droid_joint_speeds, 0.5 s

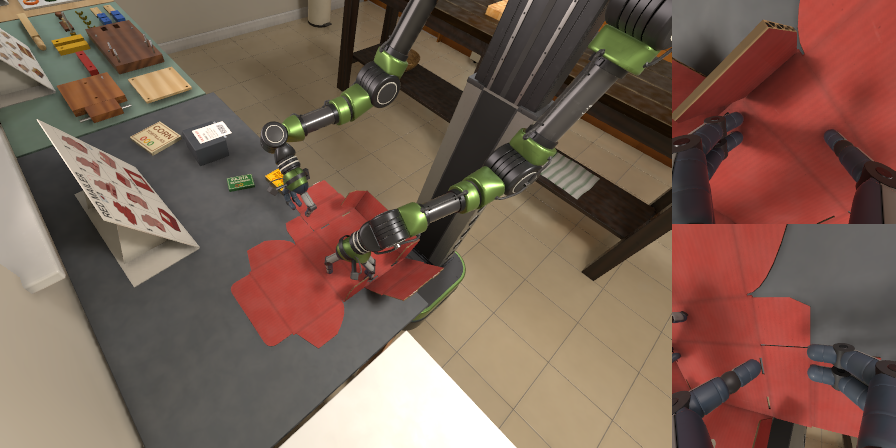R joints 10 17 66 56 -94 79, 553 -174 49, 0 30 -95, -2 -95 -30, 44, tips 0 -31 129, 12 30 130, -12 30 130. L joints -15 12 73 25 -52 139, 565 59 19, 0 1 -100, 69 -72 -1, 89, tips 0 53 146, 12 -52 147, -12 -53 146. Torso joints 770. Base. Camera 943 341 864, -44 -41 -80, -76 65 8

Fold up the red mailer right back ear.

[0.00, 0.13, -0.30, -0.03, 0.10, -0.14, 0.65, 0.000, 0.000, 0.000, 0.000, 0.000, 0.000, 0.000, 0.000, 0.000, 0.00, 0.00, 0.01, 0.00, 0.00, 0.00, 0.28, 0.000, 0.002, 0.000, 0.000, -0.003, 0.002, 0.000, 0.000, 0.000, 0.000, 0.000, 0.000, 0.000]
